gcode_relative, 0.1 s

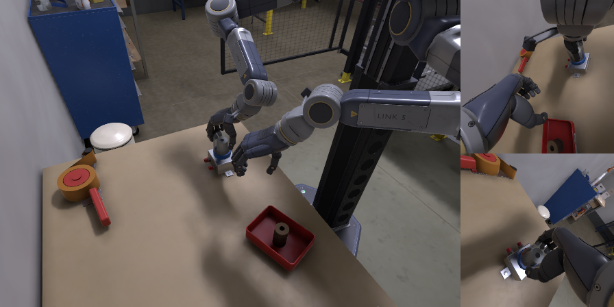R 439 -13 883, 0 0 -100, 57 -82 0, 56, tips 18 13 124, 20 85 125, 3 82 125, -12 77 122, -28 79 110. L 420 209 973, 0 -1 -100, -83 56 -1, 47, tips 15 -16 124, 21 -78 125, 4 -78 125, -12 -79 122, -28 -81 109. Base. Camera 648 656 1471, -25 -70 -67, -94 33 1

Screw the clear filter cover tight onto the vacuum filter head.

T1 G91 G1 X0.0 Y0.0 Z0.0 A0.2 B0.0 C11.2 S66.6
T1 M100 (thumb) -0.9 1.5 0.0
T1 M100 (index) 0.0 -1.7 0.1
T2 G91 G1 X0.0 Y0.0 Z0.0 A0.0 B0.0 C0.0 S47.1
